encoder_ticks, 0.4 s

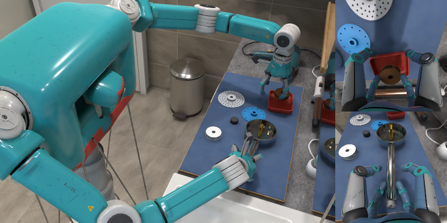R joints 52 12 -48 69 76 -53 95, 508 93 49, 9 77 -64, 64 -53 -55, 46, tips 0 -36 123, 35 0 123, 0 24 125, -24 0 125. L joints 53 57 -41 66 -108 92 145, 540 455 73, 0 0 -100, -66 75 0, 77, tips 0 46 123, 46 0 123, 0 -44 123, -40 0 123. Torso joints 489. Base. Camera 544 -600 832, -28 70 -66, 93 36 -2
2643,2186,1505,2839,2912,1446,3129,46,0,-36,123,35,0,123,0,24,125,-24,0,125,2646,2692,1577,2800,815,3097,3701,77,0,46,123,46,0,123,0,-44,123,-40,0,123,489,0,0,2048

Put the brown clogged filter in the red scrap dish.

2643,2186,1506,2839,2913,1446,3129,31,0,-36,123,36,0,124,0,16,123,-16,0,123,2623,2680,1570,2796,804,3067,3701,62,0,47,123,46,0,123,0,-37,123,-32,0,122,489,0,0,2048
